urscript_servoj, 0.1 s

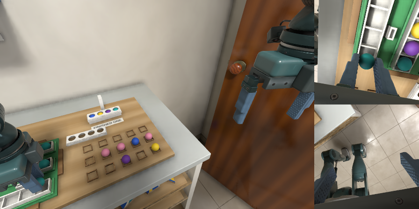R joints 129 64 -95 122 -60 106 -119, 323 -258 256, 0 0 -100, 0 -100 0, 110. L joints 118 67 -121 129 -86 79 -11, 347 268 69, 0 0 -100, 94 35 0, 26. Torso joints 354. Base. Camera 116 -10 448, 81 -10 -58, -12 -99 0
servoj([2.2474, 1.1250, -1.6658, 2.1281, -1.0394, 1.8454, -2.0773]) # right
rq_move(0) # right
servoj([2.0509, 1.1774, -2.1188, 2.2533, -1.4969, 1.3800, -0.1924]) # left
rq_move(195) # left
set_torso([0.354])
set_base([0.000, 0.000, 0.0000])

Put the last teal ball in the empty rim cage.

servoj([2.0403, 1.1766, -2.1224, 2.2530, -1.5082, 1.3716, -0.1899]) # left
rq_move(200) # left
